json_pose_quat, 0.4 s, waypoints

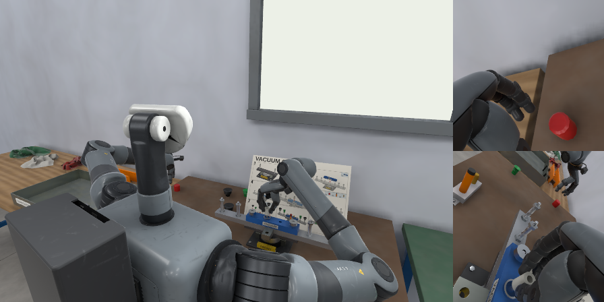R 533 -11 148, 5 5 -100, 0 100 5, 8, tips 17 35 123, 25 61 124, 6 57 125, -14 43 56. L 603 615 85, 1 2 -100, -71 -70 -2, 52, tips 17 -12 123, 27 -81 125, 6 -81 125, -13 -41 67. Base. Camera -212 -370 648, 76 56 -31, 59 -81 -1
{"right": {"position": [0.533, -0.011, 0.148], "rotation": [0.027, 0.003, 0.999, 0.023], "gripper": 0.008, "thumb": [0.017, 0.035, 0.123], "index": [0.025, 0.061, 0.124], "middle": [0.006, 0.057, 0.125], "ring": [-0.014, 0.043, 0.056]}, "left": {"position": [0.603, 0.615, 0.085], "rotation": [0.008, -0.922, 0.386, 0.000], "gripper": 0.052, "thumb": [0.017, -0.012, 0.123], "index": [0.027, -0.081, 0.125], "middle": [0.006, -0.081, 0.125], "ring": [-0.013, -0.041, 0.067]}, "base": [0.000, 0.000, 0.000]}

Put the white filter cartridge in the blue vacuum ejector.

{"right": {"position": [0.534, -0.011, 0.138], "rotation": [0.026, 0.003, 1.000, 0.013], "gripper": 0.000, "thumb": [0.018, 0.055, 0.115], "index": [0.024, 0.050, 0.120], "middle": [0.006, 0.046, 0.119], "ring": [-0.013, 0.043, 0.056]}, "left": {"position": [0.604, 0.614, 0.084], "rotation": [0.007, -0.922, 0.388, -0.001], "index": [0.026, -0.081, 0.124], "middle": [0.006, -0.081, 0.124]}}
